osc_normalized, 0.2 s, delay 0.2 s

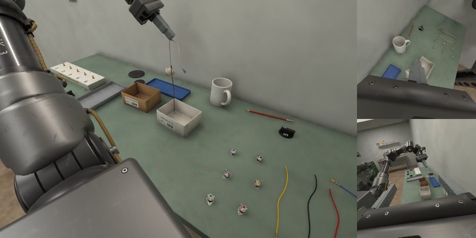R 446 83 1248, -20 98 -7, 98 20 4, 110. L 436 530 1137, 40 -58 -71, -82 -57 0, 0. Camera 103 67 1287, 47 59 -65, 78 -62 0

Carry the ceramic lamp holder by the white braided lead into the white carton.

[0.000, 0.000, 0.000, 0.000, 0.000, 0.000, -1.00, -0.057, -0.124, -0.093, 0.000, 0.000, 0.000, 1.00]
